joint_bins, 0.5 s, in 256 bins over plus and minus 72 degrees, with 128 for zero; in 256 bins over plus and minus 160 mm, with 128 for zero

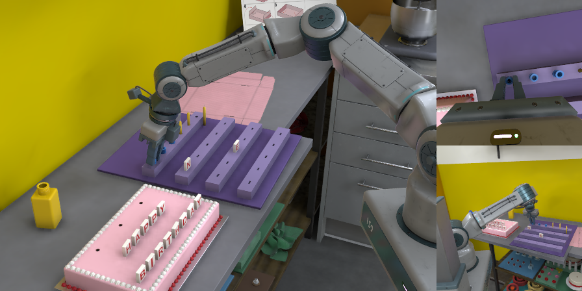R joints -111 -70 -119 78 -72 56 35, 599 -402 46, 21 -14 -97, -54 -84 0, 15. Torso joints 463. Base. Camera 599 847 804, -11 -86 -50, -99 13 0

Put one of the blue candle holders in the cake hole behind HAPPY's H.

129 132 131 128 131 132 126 22 128 128 128 128
